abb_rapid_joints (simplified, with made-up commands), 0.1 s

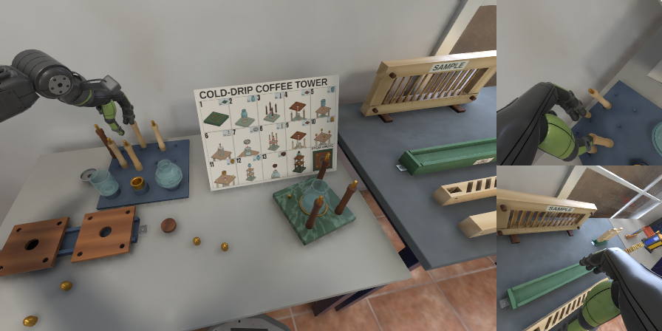R joints 92 64 -54 78 -127 101 -140, 521 -522 1092, -1 0 -100, 76 -64 0, 96, tips 15 -12 123, 21 106 124, 4 106 125, -13 107 122, -28 104 102. L joints 95 62 -95 89 75 -56 30, 581 349 914, 0 -1 -100, -100 5 0, 30, tips 15 -24 124, 23 -69 125, 6 -69 125, -10 -40 66, -21 -39 59. Torso joints 341. Base. Camera 100 1 1307, 66 1 -75, 2 -100 0
T_ROB_R: MoveAbsJ [91.8,63.5,-54.2,78.2,-127.2,100.8,-140.0], v10, fine, tool0;
T_ROB_R: g_MoveTo 96.0;
T_ROB_R: Set_thumb [14.9,-12.0,123.1];
T_ROB_R: Set_index [21.1,105.7,124.2];
T_ROB_R: Set_middle [4.0,106.3,125.3];
T_ROB_R: Set_ring [-12.5,106.7,121.6];
T_ROB_R: Set_little [-28.2,104.4,102.2];
T_ROB_L: MoveAbsJ [94.9,61.6,-94.8,89.3,75.2,-56.3,29.9], v10, fine, tool0;
T_ROB_L: g_MoveTo 29.7;
T_ROB_L: Set_thumb [15.1,-24.2,124.3];
T_ROB_L: Set_index [23.4,-68.8,125.2];
T_ROB_L: Set_middle [6.5,-69.1,125.1];
T_ROB_L: Set_ring [-9.6,-40.1,65.8];
T_ROB_L: Set_little [-21.3,-38.7,59.2];
Set_torso [340.8];
Set_base [0.0,0.0,0.0];

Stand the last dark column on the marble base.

T_ROB_L: MoveAbsJ [93.8,61.0,-93.5,80.2,76.3,-56.0,26.7], v400, fine, tool0;
T_ROB_L: g_MoveTo 30.0;
T_ROB_L: Set_thumb [15.0,-24.4,124.3];
T_ROB_L: Set_middle [6.4,-69.6,125.1];
T_ROB_L: Set_ring [-9.7,-40.2,65.6];
T_ROB_L: Set_little [-20.7,-38.8,59.0];
Set_base [-0.1,0.1,0.0];
